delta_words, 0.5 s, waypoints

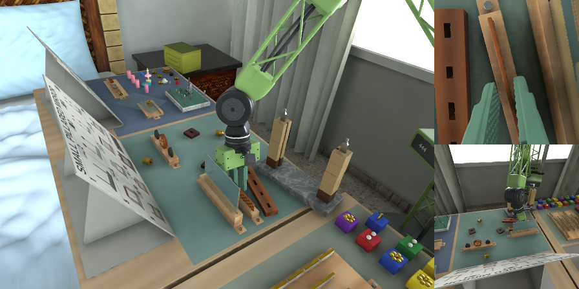R 84 559 548, 9 96 -27, -85 -7 -53, 18. Base. Camera 585, 3 59 81, 100 -4 0

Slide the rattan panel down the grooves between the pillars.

R right 1 down 2 near 1 close 18 B500500500
